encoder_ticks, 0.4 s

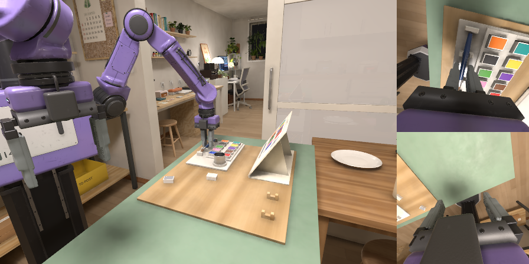R joints 135 12 62 81 104 103 -156, 489 -15 230, 0 0 -100, 0 -100 0, 94. L joints 157 14 -53 119 28 -43 -129, 291 543 38, 0 0 -100, 96 29 0, 20. Torso joints 674. Base. Camera 846 -93 371, -66 69 -31, 73 68 -5
3589,2183,2755,2968,3234,3216,270,94,3838,2207,1449,3406,2366,1559,581,20,674,0,0,2048

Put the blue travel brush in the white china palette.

3588,2183,2755,2968,3234,3215,269,94,3891,2061,1395,3443,2442,1406,595,88,674,0,0,2048
